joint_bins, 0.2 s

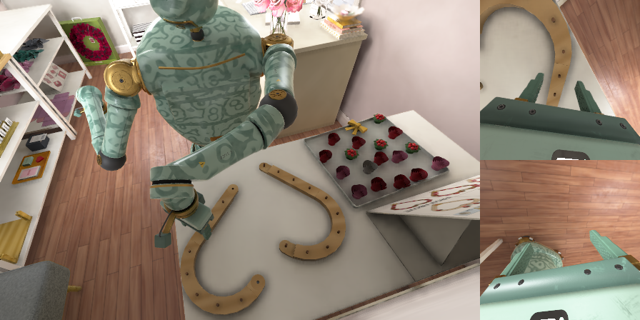R joints 38 27 141 126 89 139 30, -88 -485 698, -17 -6 -98, -93 -32 19, 110. L joints 111 -12 -93 54 129 -108 58, 573 -98 846, 0 0 -100, -68 -74 0, 62. Torso joints 166. Base. Camera 833 1 1398, -63 8 -77, 20 98 -6

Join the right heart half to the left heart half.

128 128 128 128 128 128 128 255 122 127 126 127 121 133 126 144 128 128 128 128
